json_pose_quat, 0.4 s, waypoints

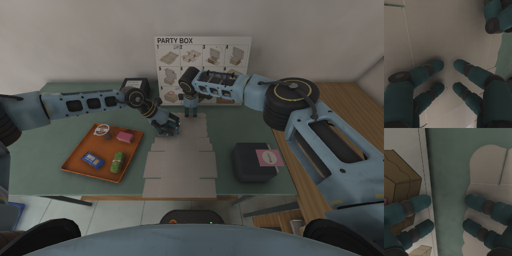R 612 5 10, 30 0 -95, -95 1 -30, 36, tips 19 -26 110, 19 27 111, -19 27 111, -19 -26 110. L 472 79 20, 0 -52 -85, -1 -85 52, 12, tips 19 15 131, 19 -13 130, -19 -13 130, -19 15 131. Base. Head 0 54. Camera 126 1 518, 58 0 -81, 0 -100 0
{"right": {"position": [0.612, 0.005, 0.010], "rotation": [0.107, -0.696, 0.702, -0.108], "gripper": 0.036, "thumb": [0.019, -0.026, 0.110], "index": [0.019, 0.027, 0.111], "middle": [-0.019, 0.027, 0.111], "ring": [-0.019, -0.026, 0.110]}, "left": {"position": [0.472, 0.079, 0.020], "rotation": [0.273, 0.962, -0.005, 0.002], "gripper": 0.012, "thumb": [0.019, 0.015, 0.131], "index": [0.019, -0.013, 0.130], "middle": [-0.019, -0.013, 0.130], "ring": [-0.019, 0.015, 0.131]}, "base": [0.000, 0.000, 0.000], "head": [0.001, 0.949]}

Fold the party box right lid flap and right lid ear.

{"right": {"position": [0.604, -0.003, 0.031], "rotation": [0.094, -0.616, 0.779, -0.074], "gripper": 0.037, "thumb": [0.019, -0.027, 0.110], "index": [0.019, 0.027, 0.110], "ring": [-0.019, -0.027, 0.110]}, "left": {"position": [0.472, 0.079, 0.016], "rotation": [0.272, 0.962, -0.004, 0.002], "gripper": 0.021, "index": [0.019, -0.022, 0.133], "middle": [-0.019, -0.023, 0.133]}, "head": [0.002, 0.948]}
